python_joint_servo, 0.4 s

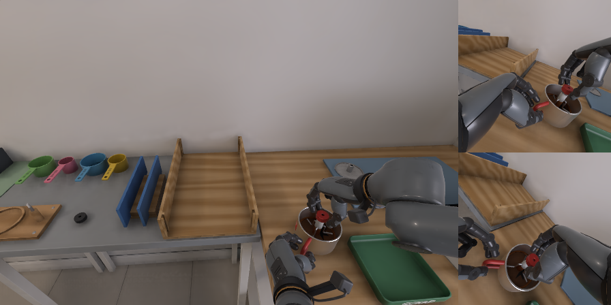R joints 108 97 -122 141 57 -35 53, 489 -185 94, 1 0 -100, 88 47 1, 33, tips 17 22 124, 26 71 125, 6 72 125, -13 40 66. L joints 21 11 -77 115 -39 -92 140, 420 -133 47, 54 -61 -57, -75 -66 0, 18, tips 17 -29 123, 25 -64 125, 6 -64 124, -13 -40 66. Torso joints 588. Base. Camera 137 9 519, 81 8 -59, 10 -99 0
right.servo_j([1.881, 1.692, -2.121, 2.467, 0.995, -0.618, 0.922])
right.gripper.move(0.033)
right.move_thumb(0.017, 0.022, 0.124)
right.move_index(0.026, 0.071, 0.125)
right.move_middle(0.006, 0.072, 0.125)
right.move_ring(-0.013, 0.040, 0.066)
left.servo_j([0.375, 0.193, -1.343, 2.000, -0.673, -1.608, 2.447])
left.gripper.move(0.018)
left.move_thumb(0.017, -0.029, 0.123)
left.move_index(0.025, -0.064, 0.125)
left.move_middle(0.006, -0.064, 0.124)
left.move_ring(-0.013, -0.040, 0.066)
torso.move(0.588)
base.move(0.000, 0.000, 0.000)

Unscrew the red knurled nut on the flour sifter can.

right.servo_j([1.877, 1.688, -2.121, 2.465, 0.996, -0.612, 0.914])
right.gripper.move(0.023)
right.move_thumb(0.017, 0.027, 0.124)
right.move_index(0.025, 0.066, 0.125)
right.move_middle(0.006, 0.067, 0.125)
left.move_middle(0.006, -0.064, 0.125)
left.move_ring(-0.013, -0.040, 0.067)
